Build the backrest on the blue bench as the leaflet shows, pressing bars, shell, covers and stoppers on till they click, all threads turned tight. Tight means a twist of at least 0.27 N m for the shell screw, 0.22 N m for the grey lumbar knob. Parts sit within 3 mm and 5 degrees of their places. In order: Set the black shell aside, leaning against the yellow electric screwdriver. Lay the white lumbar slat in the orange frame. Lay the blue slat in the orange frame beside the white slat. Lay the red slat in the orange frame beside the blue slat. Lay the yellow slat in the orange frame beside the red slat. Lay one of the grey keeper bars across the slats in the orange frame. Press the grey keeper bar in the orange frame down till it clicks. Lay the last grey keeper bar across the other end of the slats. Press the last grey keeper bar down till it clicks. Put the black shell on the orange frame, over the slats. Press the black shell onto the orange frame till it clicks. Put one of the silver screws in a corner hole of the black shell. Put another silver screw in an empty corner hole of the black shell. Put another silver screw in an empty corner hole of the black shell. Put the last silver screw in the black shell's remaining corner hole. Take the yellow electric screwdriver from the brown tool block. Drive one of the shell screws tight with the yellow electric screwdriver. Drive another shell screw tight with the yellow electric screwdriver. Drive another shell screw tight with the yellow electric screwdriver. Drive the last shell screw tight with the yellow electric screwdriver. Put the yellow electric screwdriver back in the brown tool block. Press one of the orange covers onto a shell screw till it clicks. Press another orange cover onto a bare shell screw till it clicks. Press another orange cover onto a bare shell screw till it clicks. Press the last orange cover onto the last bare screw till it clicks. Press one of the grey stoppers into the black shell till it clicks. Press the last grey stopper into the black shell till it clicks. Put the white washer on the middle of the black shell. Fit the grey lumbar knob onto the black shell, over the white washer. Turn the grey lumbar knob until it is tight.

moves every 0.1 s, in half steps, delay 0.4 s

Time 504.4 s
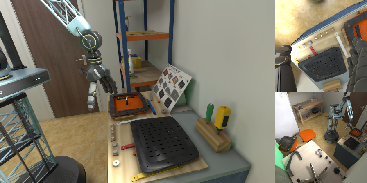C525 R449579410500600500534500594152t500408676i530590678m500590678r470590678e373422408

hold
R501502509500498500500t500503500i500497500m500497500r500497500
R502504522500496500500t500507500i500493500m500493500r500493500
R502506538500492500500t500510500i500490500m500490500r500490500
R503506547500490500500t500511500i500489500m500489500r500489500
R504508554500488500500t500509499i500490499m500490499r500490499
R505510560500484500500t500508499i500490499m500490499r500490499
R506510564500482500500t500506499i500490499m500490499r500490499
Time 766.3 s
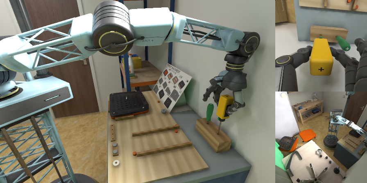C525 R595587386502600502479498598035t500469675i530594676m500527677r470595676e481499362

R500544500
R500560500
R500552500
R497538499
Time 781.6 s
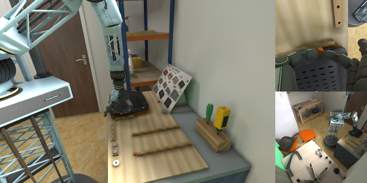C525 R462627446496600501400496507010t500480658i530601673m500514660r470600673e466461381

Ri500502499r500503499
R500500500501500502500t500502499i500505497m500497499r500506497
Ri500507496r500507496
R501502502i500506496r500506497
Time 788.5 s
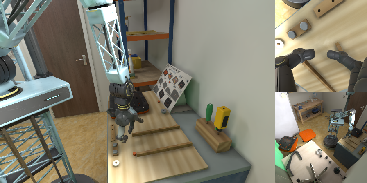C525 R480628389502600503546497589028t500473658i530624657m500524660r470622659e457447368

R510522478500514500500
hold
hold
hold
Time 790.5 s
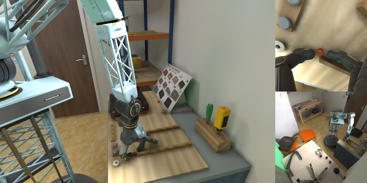C525 R488641373503600503576496564028t500473658i530624657m500524660r470622659e464458362

Rm500495500
Rt500503500m500495500
Rt500503500m500495500
Rt500504500m500495500
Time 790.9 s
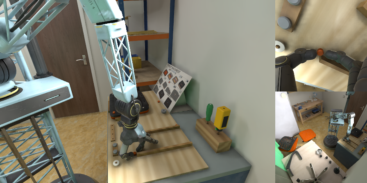C525 R488641373503600503576496564019t500478658i530624657m500520660r470621660e464458363

Rt500500499m500498499r500503497
Rt500502498i500497503m500495497r500500499
Ri500493506r500496503
Rt500503498i500491508m500494497r500495504
Rt500503499i500492507m500495498r500496503
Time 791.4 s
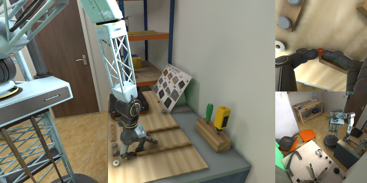C525 R488640373503600503576496564012t500480658i530624657m500515661r470621660e464458363

Ri500493505r500498501
Ri500495504r500499500
hold
R500496500i500495503r500503498
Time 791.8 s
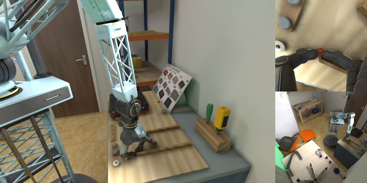C525 R488640373503600503576496564011t500480658i530619662m500514660r470614666e464458363

R498488501i500498501
R500468507
R503450521i500497502
R508454556
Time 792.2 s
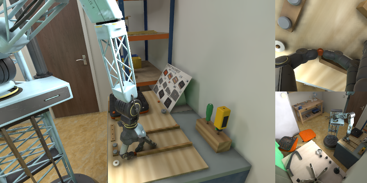C525 R488640373504600503576496564011t500480658i530612667m500514660r470607671e464458363

R514472590
R516488614
R517492618e505506562
R514492617e505508562
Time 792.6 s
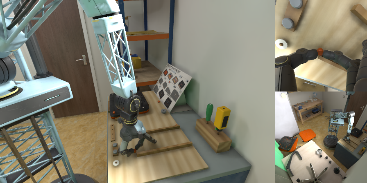C525 R488635375504600503576495564010t500480658i530609669m500514660r470609670e461453361

R517494618e504510565
R516494621e502512566
R515494619e501514564
R516492616e500516563
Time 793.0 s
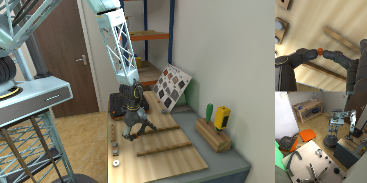C525 R492631395503600502576496564010t500480658i530606671m500514660r470609670e460451373

R517494618502498499500e500518563
R517494618
R517494618
R516494614
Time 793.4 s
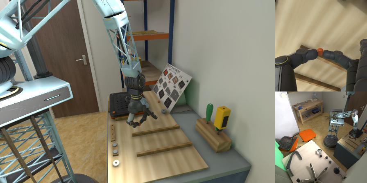C525 R495629419503600502576496564010t500480658i530606671m500514660r470609670e461454386

R515494607
R510496592
R511496573
R506496541
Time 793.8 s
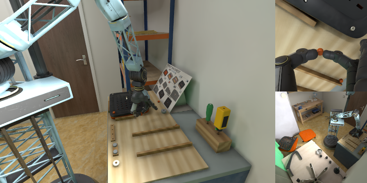C525 R499628443503600502576496565010t500480658i530606671m500514660r470609670e461458398

R502498515
hold
hold
hold
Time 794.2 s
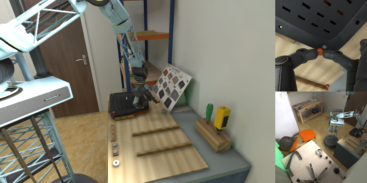C525 R502628461503600502576496565010t500480658i530606671m500514660r470609670e461463408

R499502498
R501506497
R501508497
R502508499
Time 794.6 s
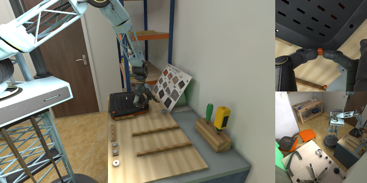C525 R503627464503600503576496565010t500480658i530606671m500514660r470609670e461463409

R500506500
R498506501
R499506498
R499506498
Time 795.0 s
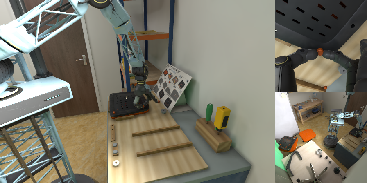C525 R503629464503600503576496565010t500480658i530606671m500514660r470609670e462464409

R499506498
R498508501
R498510501
R499510498501500502500
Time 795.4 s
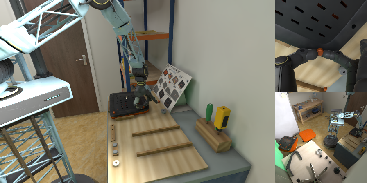C525 R503630464504600503576496565010t500480658i530606671m500514660r470609670e462465410

R499510498
hold
hold
R499504498
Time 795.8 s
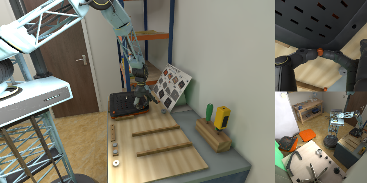C525 R503630464504600503576495565011t500480658i530606671m500514660r470609670e462465410

R499500498m500497499r500501499
Rt500501500m500499500r500501500
R497500499t500499500m500500499
Rm500501500r500501499
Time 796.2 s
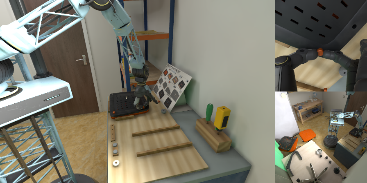C525 R503631464503600503576496565011t500480657i530606671m500514659r470609670e463466409

Rt500498500
R500500500t500498500m500502500
Rt500496500m500504500
Rt500494500i500506496m500509500r500505497
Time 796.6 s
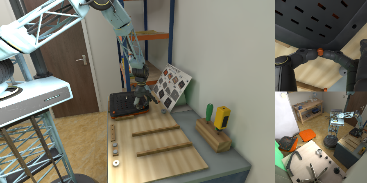C525 R503630464503600503576496565011t500480657i530606671m500515660r470608670e463465409

Rt500496500i500512492m500507500r500511492
Ri500512491r500512491
Ri500511492
Ri500509493r500506494
Ri500507494r500504496
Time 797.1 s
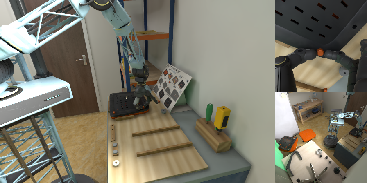C525 R503631464503600503576496565022t500476657i530608670m500520659r470611668e463466409

Rr500504496
Ri500502498r500503497
Ri500504497r500503497
Rr500503497
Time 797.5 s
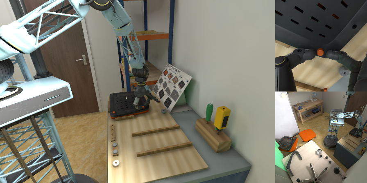C525 R503631464503600503576496565026t500474657i530622659m500523660r470621661e463466409

Ri500502498m500500501r500503497
R502488503500498500500t500499501i500501499m500501501r500503497
R510470513500492500500r500503497
R525466527500478500500m500501500
R541484545500460500500
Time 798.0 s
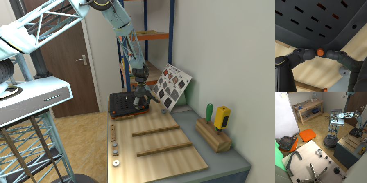C525 R503631464503600503576496565026t500474657i530624658m500523660r470618663e463466409

R553504557498444501500
R555516561498436501500r500506495
R552514560500434500500
R551514558502432499500
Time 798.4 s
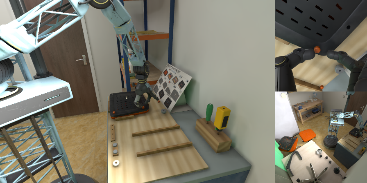C525 R505626467503600503571496570027t500473658i530625657m500524660r470616664e463465408

R551514558502430499500r500505496
R551516558502432499500r500505496e526584508
R551514558501434497500r500505496e520586518
R551514558502440496500r500504496
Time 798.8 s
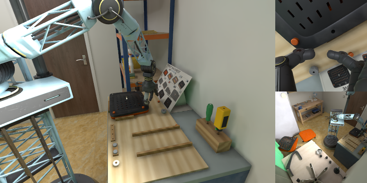C525 R515628477501600503541497591028t500473658i530625657m500524660r470617664e470478407

R546514554502448499500
R543512549502458499500
R530508535502472499500
R515504517
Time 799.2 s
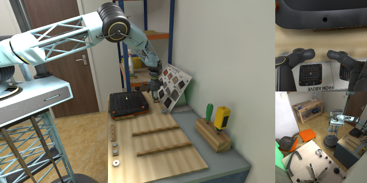C525 R527631490499600503488497599028t500473658i530625657m500524660r470622660e475496408

hold
R500498500501500497500
R498500501
R498502501
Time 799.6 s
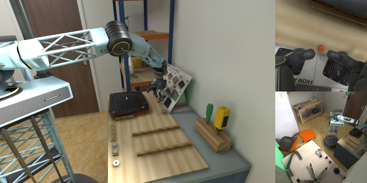C525 R536634500497600503458496591028t500473658i530625657m500524660r470624657e476511415

R498514501
R498524501
R497530502502500499500
R497526502
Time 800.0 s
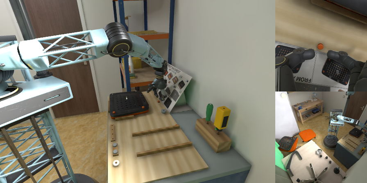C525 R536634500498600504457496590028t500473658i530625657m500524660r470624657e476511416

R497518499
R500512500
R502506499
hold
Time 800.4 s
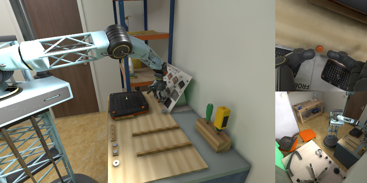C525 R536637501498600504457496590028t500473658i530625657m500524660r470624657e476513417

R499500498
Rt500504500m500496500
Rt500505500m500495500
Rm500495500
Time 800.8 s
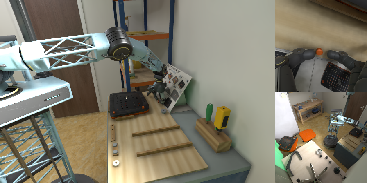C525 R536641501499600505457495590028t500473658i530625657m500524660r470624657e476515417

Rt500504500m500495500
Rt500503500m500495500
Rt500503500m500495500
Rt500504500m500495500
Rt500504499m500495500
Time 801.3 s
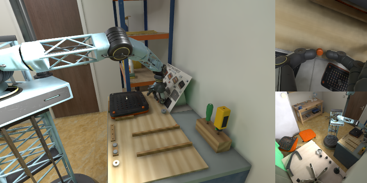C525 R536641501499600505457495590020t500477658i530625657m500520660r470624657e476515417

Rt500500499i500499501m500498499
Rt500502498i500494505m500495497r500495505
Ri500493506r500493506
Rt500504498i500493506m500494497r500493506
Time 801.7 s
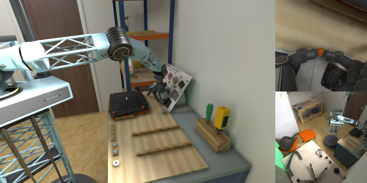C525 R536641501499600505457495590013t500480659i530625657m500516661r470624657e476515417

Ri500492506m500495498r500492506
Ri500492506r500492506
Ri500492506r500492506
Ri500492505r500492505
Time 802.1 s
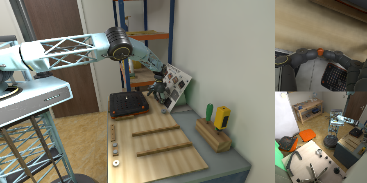C525 R536641501499600505457495590011t500480658i530621660m500514660r470621660e476515417

R500496500i500493504r500494504
R498488501
R490474506500506500500i500495503r500495503
R477464516500514500500i500494503r500497502
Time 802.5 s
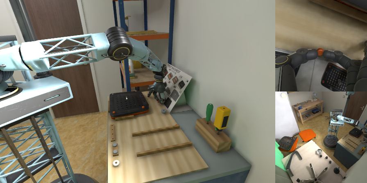C525 R536641501499600505457495590010t500480658i530612667m500514660r470612667e476515417

R457464530500530500500
R441474542498544501500
R432478550498554501500
R430480551498558501500e472460542
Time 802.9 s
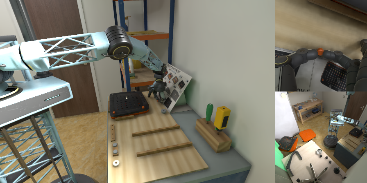C525 R536639501499600505457495590010t500481658i530605671m500514660r470607671e475513417

R431480548498562501500e469460542
R433482547500564500500e467460543
R433482547500566500500
R431482548501566502500
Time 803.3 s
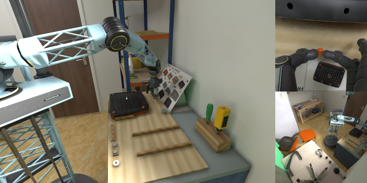C525 R527633508500600504480496598010t500481658i530600674m500514660r470604672e472504423

R433482547501564502500
R432482550500562500500
R431482548500556500500
R434484546502550499500
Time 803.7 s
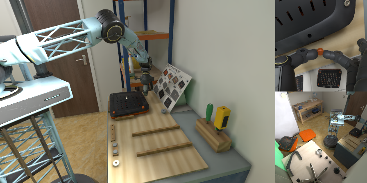C525 R511629519502600504530496595010t500481658i530600674m500514660r470604672e465495432

R447500536502538499500
R461514528500524500500
R476516514500512500500
R493506504
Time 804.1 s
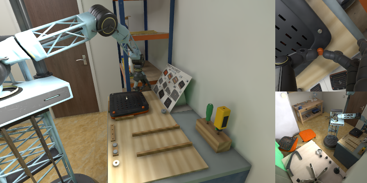C525 R498626529503600503568496574010t500481658i530600674m500514660r470604672e456488443

hold
hold
hold
R500504500
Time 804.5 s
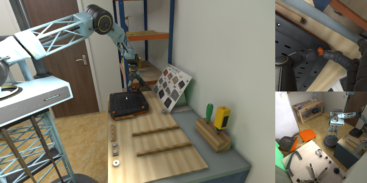C525 R490627536504600503581495558010t500481658i530600674m500514660r470604672e450487450

R503506498499500503500
R503508498
R502506499
R499506498
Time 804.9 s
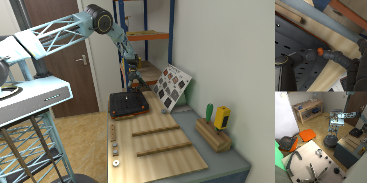C525 R490627535504600503581495558010t500481658i530600674m500514660r470604672e450487450

R499506498
R500506500
R500506500
R500506500
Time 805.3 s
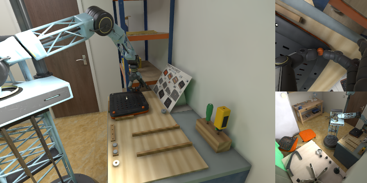C525 R490629535503600503581496558010t500481658i530600674m500514660r470604672e451489450

R500506500
R500510500
hold
R499510498
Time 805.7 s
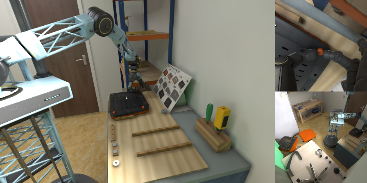C525 R490630535503600503581496558010t500481658i530600674m500514660r470604672e451490450

hold
hold
R498504501
R498500501t500502500m500496499
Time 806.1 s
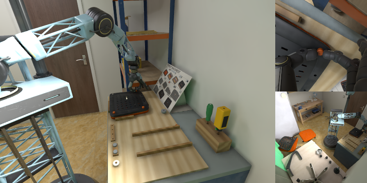C525 R490631535503600503581496558010t500480658i530600674m500514660r470604672e451491450

Rt500501500m500499500
R498500501t500499500m500501500
hold
Rt500498500m500502500
Rm500502500
Rt500496500m500504500
Rt500494500i500508496m500508500r500507496
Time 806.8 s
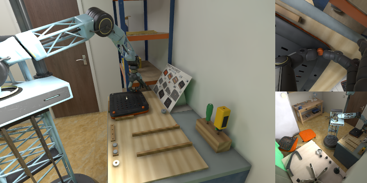C525 R490631535503600503581496558010t500480658i530600674m500514660r470604672e451490450

Rt500495500i500515491r500513491
Rt500498500i500518488r500515489
Ri500516489r500511491
Ri500511491r500510492
Ri500507494r500509492
